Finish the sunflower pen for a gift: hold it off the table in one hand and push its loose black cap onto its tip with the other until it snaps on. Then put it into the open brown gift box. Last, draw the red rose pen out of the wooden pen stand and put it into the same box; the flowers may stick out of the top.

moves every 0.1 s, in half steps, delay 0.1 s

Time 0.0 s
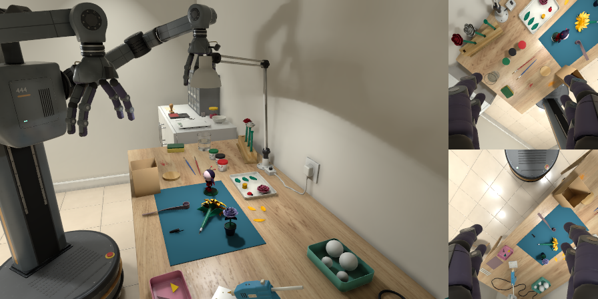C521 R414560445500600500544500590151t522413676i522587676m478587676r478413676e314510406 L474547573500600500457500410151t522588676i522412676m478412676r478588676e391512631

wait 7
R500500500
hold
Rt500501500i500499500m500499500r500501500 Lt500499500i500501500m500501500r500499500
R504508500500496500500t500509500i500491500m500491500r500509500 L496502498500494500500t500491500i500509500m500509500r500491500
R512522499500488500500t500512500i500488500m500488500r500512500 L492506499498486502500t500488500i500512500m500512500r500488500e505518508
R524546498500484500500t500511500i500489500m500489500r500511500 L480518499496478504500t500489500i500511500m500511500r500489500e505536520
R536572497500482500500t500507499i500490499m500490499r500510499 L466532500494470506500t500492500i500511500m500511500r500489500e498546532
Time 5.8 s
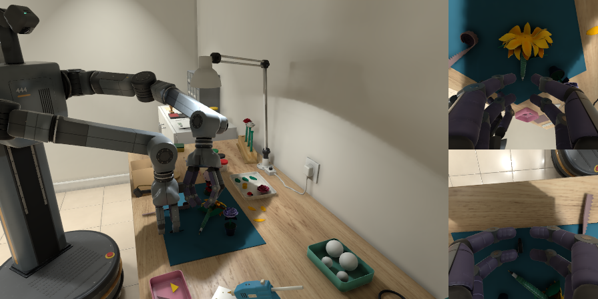C521 R455648442500600500471500596022t522480656i522520656m478520656r478480656e352553425 L483630454499592462594488469027t522523676i522477676m478476676r478523676e416553559

R499508492
R500508494500496500500
R500508494
R502508494500498500500
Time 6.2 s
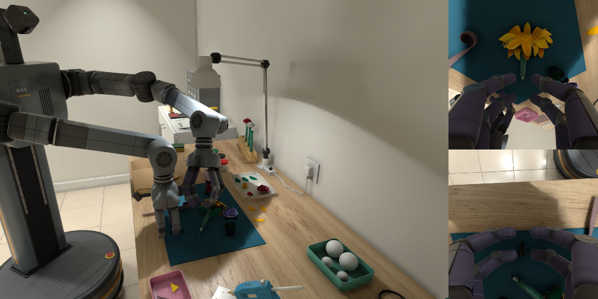C521 R455650440500600500469500595022t522480656i522520656m478520656r478480656e352554425 L483630454499592462594488469027t522523676i522477676m478476676r478523676e416553559

R500510498
R500510500
R500510500
R500508500
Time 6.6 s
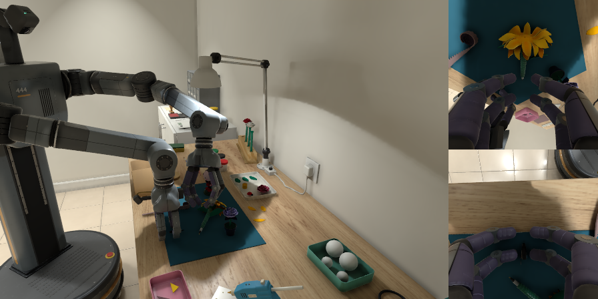C521 R455652440500600500468500595022t522480656i522520656m478520656r478480656e352555426 L483630454499592462594488469027t522523676i522477676m478476676r478523676e416553559

R500508500
R500508500
R500510500
R498512500
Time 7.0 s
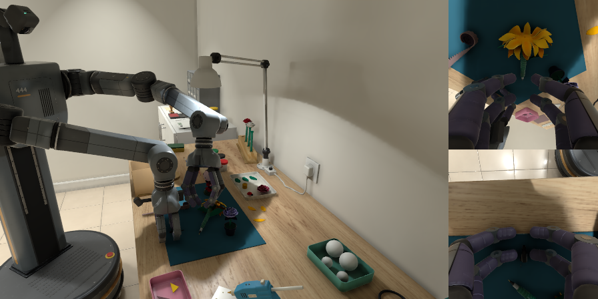C521 R455654440500600500468500595022t522480656i522520656m478520655r478480655e353556426 L483630454499592462594488469027t522523676i522477676m478476676r478523676e416553559

R500500500
hold
R500500500m500500501r500500501
hold
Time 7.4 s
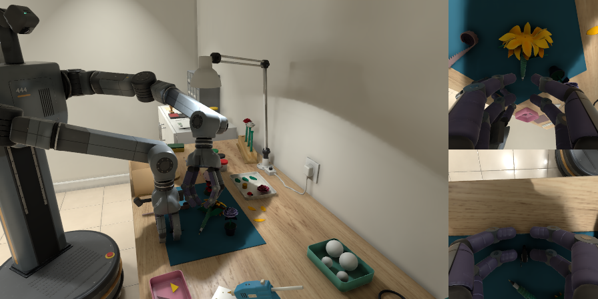C521 R456654440500600500468500595022t522480656i522520656m478521655r478479655e352557426 L483631453499592462594488469027t522523676i522477676m478476676r478523676e416553559

hold
hold
hold
hold
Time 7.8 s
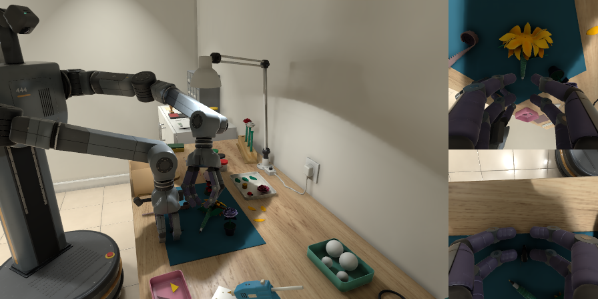C521 R455653440500600500468500595022t522480656i522520656m478520656r478479656e352556426 L483630454499592462594488469027t522523676i522477676m478476676r478523676e416553559

hold
hold
hold
hold
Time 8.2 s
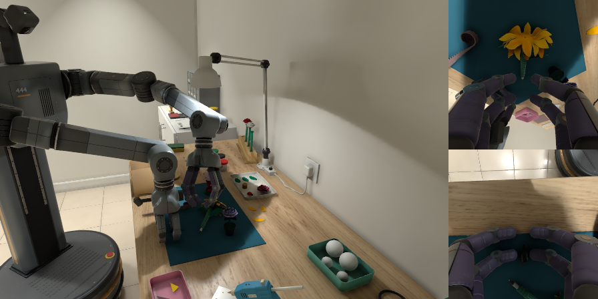C521 R455653440500600500468500595022t522480656i522520656m478520656r478479656e352556426 L483630454499592462594488469027t522523676i522477676m478476676r478523676e416553559

hold
hold
Rm500501500
hold
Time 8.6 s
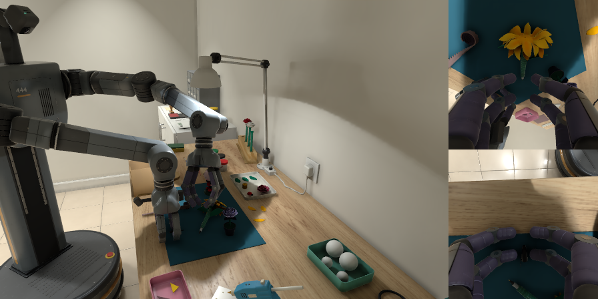C521 R455653440500600500468500595022t522480656i522520656m478520656r478479656e352556426 L483630454499592462594488469027t522523676i522477676m478476676r478523676e416553559

hold
hold
hold
hold
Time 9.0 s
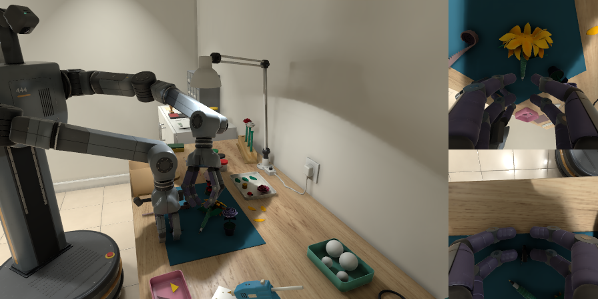C521 R455653440500600500468500595022t522480656i522520656m478521656r478480656e352556426 L483630454499592462594488469027t522523676i522477676m478476676r478523676e416553559

hold
Rr500499500
hold
hold
Rt500501500i500499500m500500501r500500501
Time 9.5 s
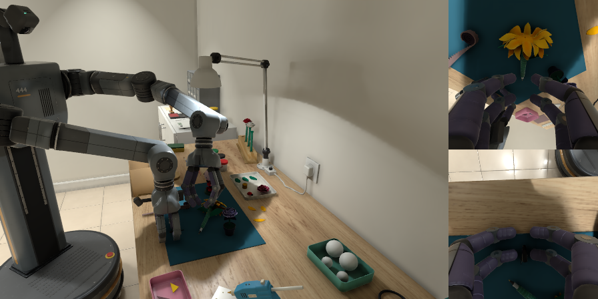C521 R455654440500600500468500595022t522480656i522520656m478521656r478480656e352556426 L483630454499592462594488469027t522523676i522477676m478476676r478523676e416553559

Rt500505500i500495500m500495500r500504500
Rr500505500
R498502500t500504500i500495500m500495500r500505500
Rt500503500i500495500m500495500r500505500
Rt500503500i500495500m500495500r500505500
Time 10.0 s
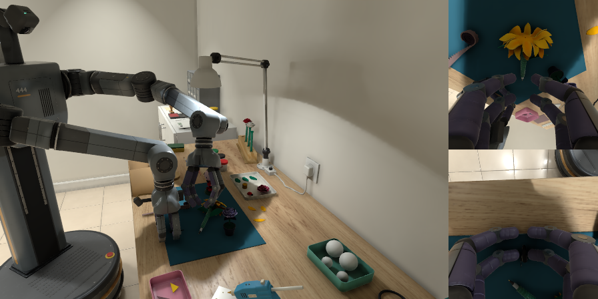C521 R455654440500600500468500595012t522484656i522516656m478516656r478484656e352556426 L483630454499592462594488469027t522523676i522477676m478476676r478523676e416553559

Rt500503500i500495500m500495500r500505500
Rt500504500i500495500m500495500r500505500
Rt500504500i500495500m500501500r500499500
Rt500504500i500496500m500501500r500499500
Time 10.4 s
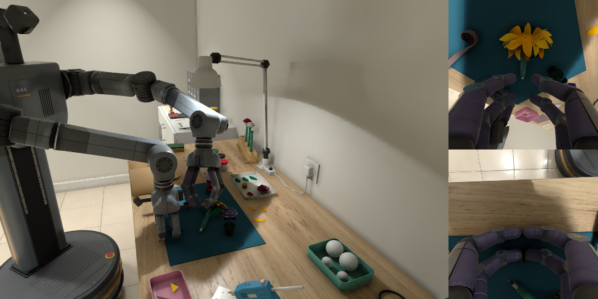C521 R455653440500600500468500595001t522489656i522509656m478512656r478488656e352556426 L483630454499592462594488469027t522523676i522477676m478476676r478523676e416553559

Rt500504500i500497500
R500500500t500500499i500499499m500498499r500502499
Rt500500498i500497498m500497499r500503499
hold
Rt500502499m500496499r500504499
hold
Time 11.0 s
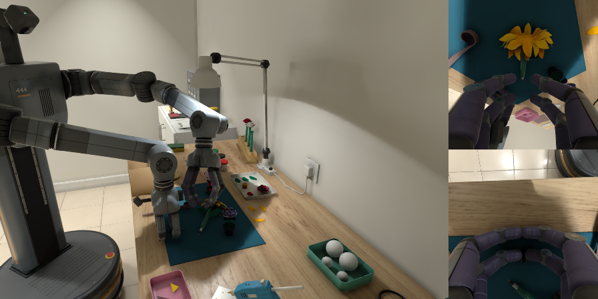C521 R455654440500600500468500595000t522491656i522507655m478512656r478488656e352556426 L483630454499592462594488469027t522523676i522477676m478476676r478523676e416553559

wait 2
R500492500
R500486500
R500482500
R500480500498498498500
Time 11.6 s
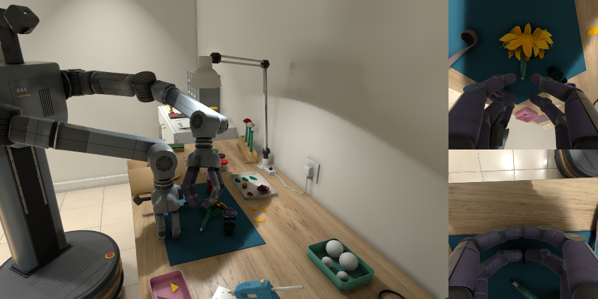C521 R455652440500600500468500595000t522491656i522507655m478511656r478489656e352556425 L483630454499592462594488469027t522523676i522477676m478476676r478523676e416553559

R500472500496494494500
R502470500491490493500
R504474498485486487500
R506480498479482482500
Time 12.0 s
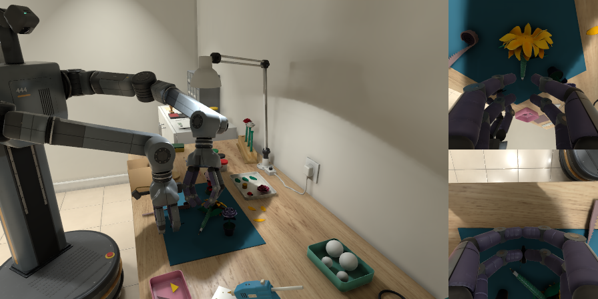C521 R456646439505600495463506593000t522491656i522507655m478511656r478489656e349551421 L483630454499592462594488469027t522523676i522477676m478476676r478523676e416553559

R504486496476480480500t500501499e480470477
R504490496476478478500e482472479
R504492496476478480500e478476480
R504492496478478480500e485484483
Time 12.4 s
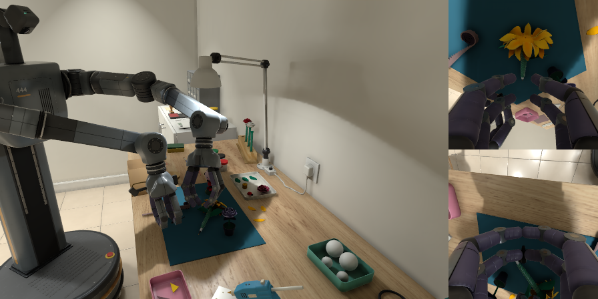C521 R458643438522595479452529583000t522491656i522507655m478511656r478489656e345545417 L483630454499592462594488469027t522523676i522477676m478476676r478523676e416553559

R506490496478478480500e483484483
R506490496478478480500 L500502500
R506488496476480478500 L498510498500502500500
R504490494476480478500 L496522496500506500500
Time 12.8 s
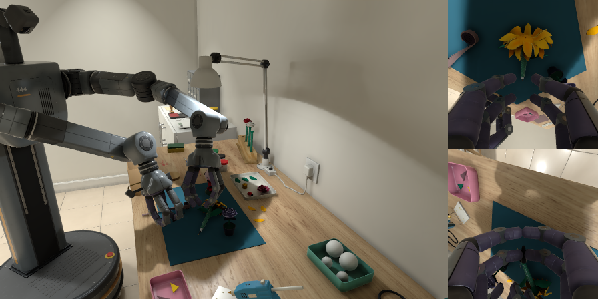C521 R459640437539587470446548569000t522491656i522507655m478511656r478489656e342542414 L483631454499592462594488469027t522523676i522477676m478476676r478523676e416553559

R506488494478478480500 L500530496
R507484491478478480500e474520474 L504536498
R510480493478478478500e474526474 L502536498
R509480491476478478500e474530476 L502532498
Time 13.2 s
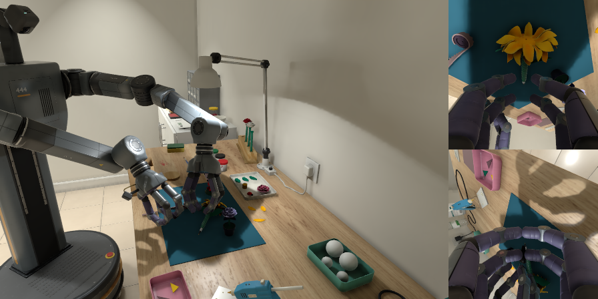C521 R462636435559572463446569548000t522491656i522507655m478511656r478489656e337545409 L483638453498592462594488467027t522523676i522477676m478476676r478523676e415558556

R509478491476478478500e470538472 L502530500
R507484491478480480500e474534478 L504526502
R506492494483484483500 L502514500
R502500498487488487500e485526489 Le498504500
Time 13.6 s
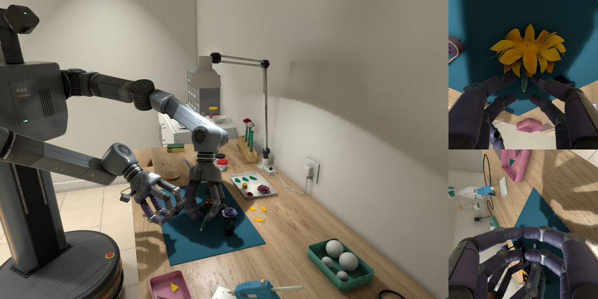C521 R464632433575555463451583527000t522491656i522507655m478511656r478489656e332551404 L484644453498592462594488467027t522523676i522477676m478476676r478523676e414562554

hold
R498500498498498498500
hold
R500500500t500501499
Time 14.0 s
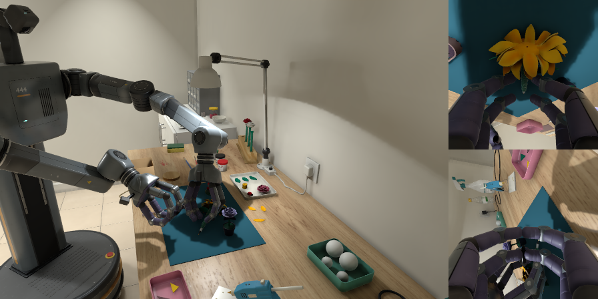C521 R464631433578550464454586521000t522491656i522507655m478511656r478489656e331553404 L484644453498592462594488467027t522523676i522477676m478476676r478523676e414562554

hold
R500500500
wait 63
Rt500513500i500490501m500491502r500509502
Rt500516504m500489500r500511500
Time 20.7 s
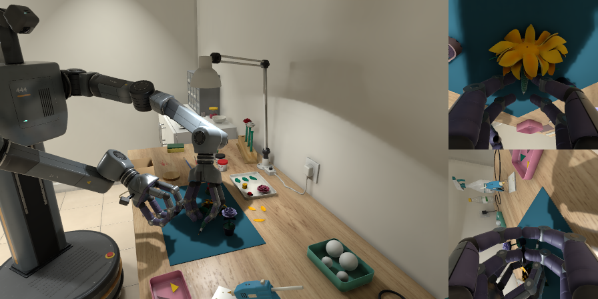C521 R464632433578550464454586521000t522492656i522507657m478511657r478489657e331553404 L484644453498592462594488467027t522523676i522477676m478476676r478523676e414562554

Rt500517502i500490501r500511498
Rt500520496i500490501m500490494
Rt500517494i500489500r500510494
Rt500515494m500490494
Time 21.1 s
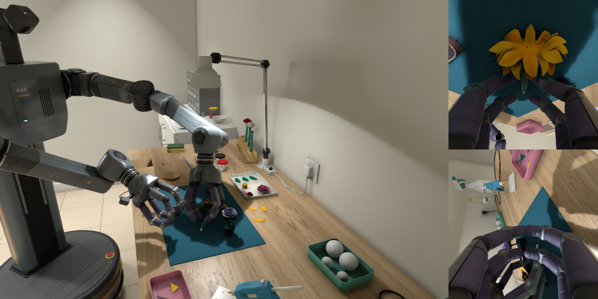C521 R464632433578550464454586521000t522500666i522513667m478510660r478490660e331553404 L484644453498592462594488467027t522523676i522477676m478476676r478523676e414562554

Rt500513493i500485496
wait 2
Lt500496500i500505500m500505500r500496500
Lt500495500r500495500
Lt500495500i500506500m500505500r500495500
Lt500495500i500506500m500506500r500495500
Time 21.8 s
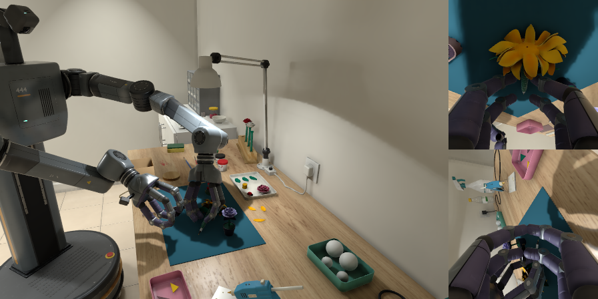C521 R464632433578550464454586521000t522500668i522514669m478510660r478490660e331553404 L484644453498592462594488467019t522519676i522481676m478480676r478520676e414562554

Lt500495500i500506500m500505500r500495500
Lt500495500i500506500m500506500r500495500
Lt500499500i500502500m500506500r500495500
Lt500501500i500501499m500506500r500495500
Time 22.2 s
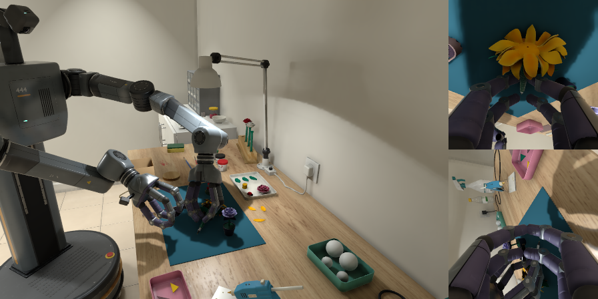C521 R464632433578550464454586521000t522500668i522514669m478510660r478490660e331553404 L484644453498592462594488467011t522515676i522485677m478486676r478515676e414562554

Lm500506500r500495500
Lm500505500r500495500
Lt500499500m500501500r500498500
Lt500486494i500519492m500517491r500483491
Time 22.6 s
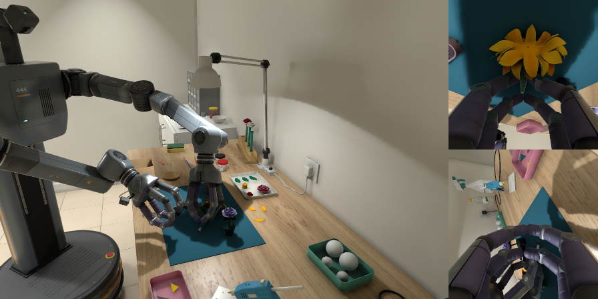C521 R464632433578550464454586521000t522500668i522514669m478510660r478490660e331553404 L484644453498592462594488467012t522516676i522485676m478492677r478510676e414562554

Lt500474488i500535481m500533479r500467480
Lt500467481i500545470m500544468r500457469
Lm500542469
Li500545470m500543469
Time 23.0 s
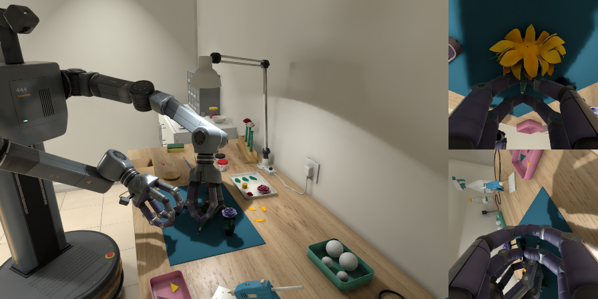C521 R464632433578550464454586521000t522500668i522514669m478510660r478490660e331553404 L484644453498592462594488467006t522513675i522488675m478494675r478507674e414562554

L498498500i500544471
L498484502
L494468506498500502500
L481452519494498506500
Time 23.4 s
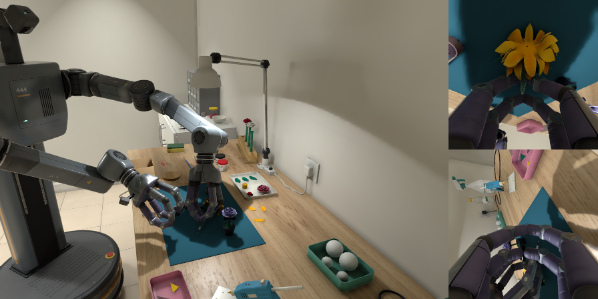C521 R464632433578550464454586521000t522500668i522514669m478510660r478490660e331553404 L484642453498592462594488467003t522512675i522490675m478495675r478507674e415559556

L466446531491496513500
L464438533489494519500
L466442529487496519500
L473460518491498515500
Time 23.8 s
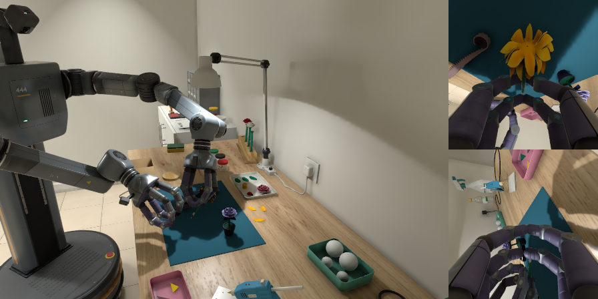C521 R464632433578550464454586521000t522500668i522514669m478510660r478490660e331553404 L477630459491589455596495471001t522511674i522491674m478495675r478507674e418553572

L480478505495498510500
L490490499i500540473
hold
hold
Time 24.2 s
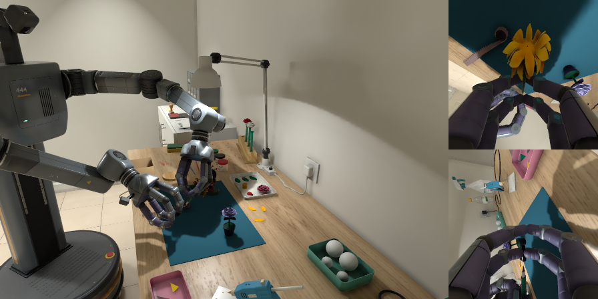C521 R464632433578550464454586521000t522500668i522514669m478510660r478490660e331553404 L473625460486587452596500472001t522511674i522491674m478495675r478507674e419552575

hold
Lm500496498r500505499
Lm500490501r500511502
Lm500488502r500513503
Lm500485504r500515504
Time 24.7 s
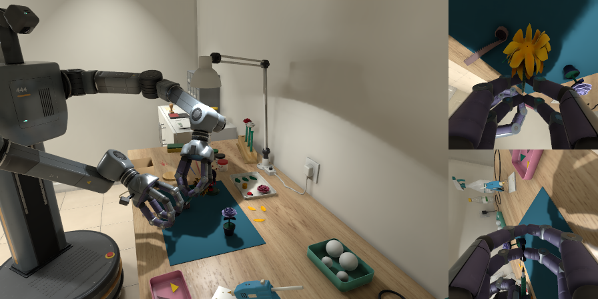C521 R464632433578550464454586521000t522500668i522514669m478510660r478490660e331553404 L473625460486587452596500472001t522511674i522491674m478489674r478513675e419553575

Lm500485503r500514502
Lm500486502r500513501
Lm500487501r500513501
Lm500487500r500514500
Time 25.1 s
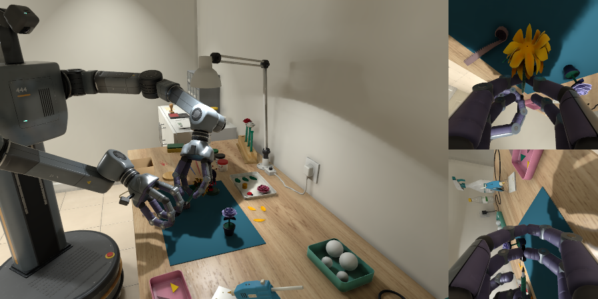C521 R464632433578550464454586521000t522500668i522514669m478510660r478490660e331553404 L473625460486587452596500472001t522511674i522491674m478472678r478529678e419553575

hold
hold
hold
hold
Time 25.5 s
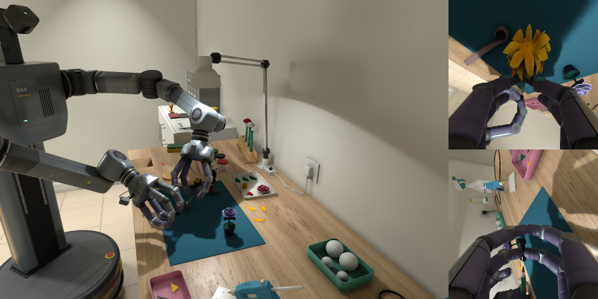C521 R464632433578550464454586521000t522500668i522514669m478510660r478490660e331553404 L473625460486587452596500472001t522511674i522491674m478462678r478541678e419553575

R502498506
R505496514
R507496516
R505498516
